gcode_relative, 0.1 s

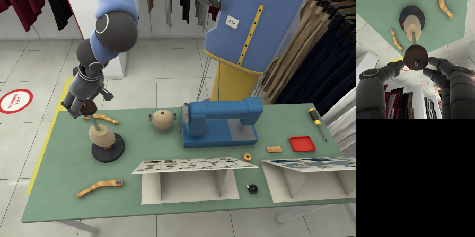R 895 -274 346, 13 -45 -89, 99 9 10, 51, tips 0 -39 177, 15 40 178, -15 29 177. Base. Camera 1094 238 904, -49 -30 -82, -55 83 3

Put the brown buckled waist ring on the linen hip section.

G91 G1 X0.0 Y0.0 Z-10.1 A0.0 B0.0 C0.0 S36.5
